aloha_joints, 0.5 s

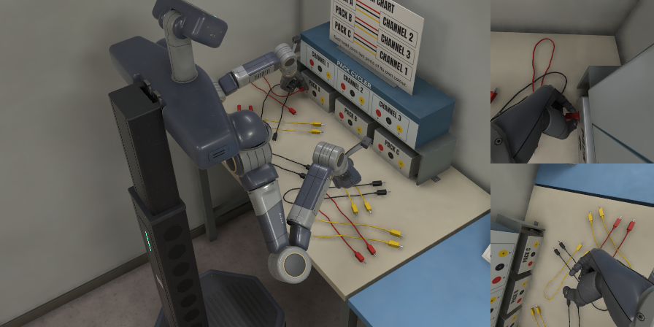R joints 92 47 -88 129 52 -82 133, 419 -212 1033, 52 73 -43, 19 -60 -78, 13, tips 15 27 124, 15 66 125, 6 44 75, -10 40 66, -22 39 60. L joints 32 46 -44 62 14 -79 129, 650 331 900, 60 -31 -74, 22 -82 53, 0, tips 11 -38 122, 15 -60 126, 7 -45 63, -10 -43 56, -22 -41 51. Torso joints 643. Base. Camera -449 -1173 2266, 34 64 -69, 85 -53 -6
[0.567, 0.808, -0.762, 1.087, 0.237, -1.379, 2.244, 0.00, 0.011, -0.038, 0.122, 0.015, -0.060, 0.126, 0.007, -0.045, 0.063, -0.010, -0.043, 0.056, -0.022, -0.041, 0.051, 1.605, 0.818, -1.528, 2.257, 0.916, -1.431, 2.316, 0.14, 0.015, 0.027, 0.124, 0.015, 0.066, 0.125, 0.006, 0.044, 0.075, -0.010, 0.040, 0.066, -0.022, 0.039, 0.060, 0.643, 0.000, 0.000, 0.000]

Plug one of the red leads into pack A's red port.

[0.631, 0.757, -0.771, 1.172, 0.258, -1.357, 2.138, 0.00, 0.018, -0.058, 0.114, 0.021, -0.034, 0.114, 0.006, -0.045, 0.063, -0.010, -0.043, 0.055, -0.021, -0.041, 0.051, 1.616, 0.817, -1.531, 2.266, 0.918, -1.433, 2.314, 0.14, 0.015, 0.026, 0.124, 0.014, 0.067, 0.125, 0.006, 0.044, 0.075, -0.010, 0.040, 0.066, -0.021, 0.039, 0.060, 0.643, 0.000, 0.000, -0.001]
